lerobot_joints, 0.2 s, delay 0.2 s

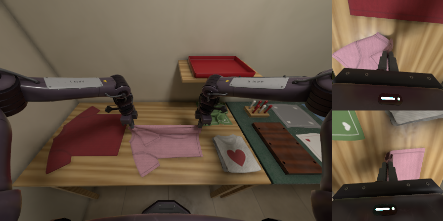R joints 109 32 -125 89 -65 16 55, 535 -200 115, 0 0 -100, -100 0 0, 4. L joints 110 32 -126 90 -65 16 56, 533 199 115, 0 0 -100, 100 0 0, 4. Torso joints 730. Base. Head 0 45. Camera 138 0 643, 70 0 -71, 0 -100 0
{"right_j1.pos": 109.4, "right_j2.pos": 32.4, "right_j3.pos": -125.5, "right_j4.pos": 89.3, "right_j5.pos": -65.0, "right_j6.pos": 16.3, "right_j7.pos": 55.4, "right_grip.pos": 4, "left_j1.pos": 109.6, "left_j2.pos": 32.4, "left_j3.pos": -125.6, "left_j4.pos": 89.9, "left_j5.pos": -65.1, "left_j6.pos": 16.2, "left_j7.pos": 56.0, "left_grip.pos": 4, "t1.pos": 729.7, "forward.pos": 0.0, "left.pos": 0.0, "turn_left.pos": 0.0, "pan.pos": 0.1, "tilt.pos": 45.1}

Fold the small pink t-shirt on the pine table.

{"right_j1.pos": 104.0, "right_j2.pos": 28.7, "right_j3.pos": -126.3, "right_j4.pos": 81.2, "right_j5.pos": -60.6, "right_j6.pos": 14.3, "right_j7.pos": 53.0, "right_grip.pos": 5, "left_j1.pos": 103.9, "left_j2.pos": 29.0, "left_j3.pos": -126.0, "left_j4.pos": 81.6, "left_j5.pos": -61.0, "left_j6.pos": 13.9, "left_j7.pos": 53.1, "left_grip.pos": 5, "t1.pos": 729.9, "forward.pos": 0.0, "left.pos": 0.0, "turn_left.pos": 0.0, "pan.pos": 0.0, "tilt.pos": 45.1}
